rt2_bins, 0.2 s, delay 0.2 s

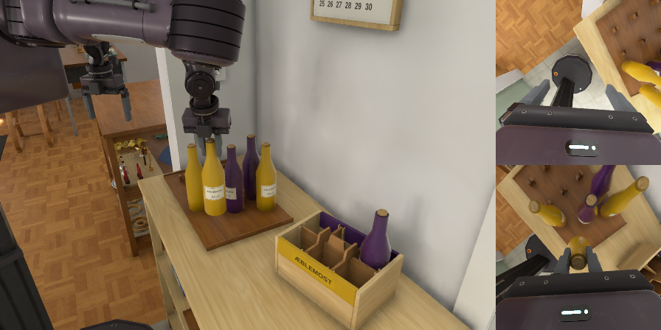R 389 -243 260, 20 15 -97, 57 -82 -1, 28. L 305 108 304, 0 0 -100, 49 -87 0, 110. Base. Camera -168 -887 660, 65 60 -47, 67 -74 -3

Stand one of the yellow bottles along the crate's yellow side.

0 128 94 141 128 127 106 253 128 128 128 128 128 128 0 128 128 128
